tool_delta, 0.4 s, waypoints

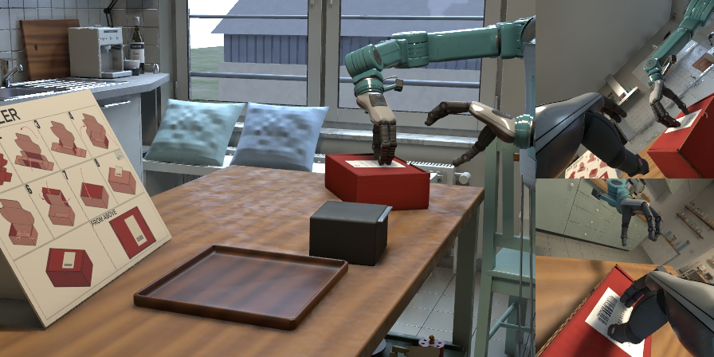R 249 310 1670, 0 100 0, 17 0 -99, 43, tips 15 18 124, 21 76 125, 5 76 125. L 350 249 1514, -75 57 32, 53 82 -23, 80, tips 15 1 125, 21 -94 125, 4 -94 125. Base. Camera 1253, 0 21 98, 100 0 0

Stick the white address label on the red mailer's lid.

R501500502500500500499t501500500i500500500m499500501 L499501501500500500499t500500500i500500500m500499500 B500500500
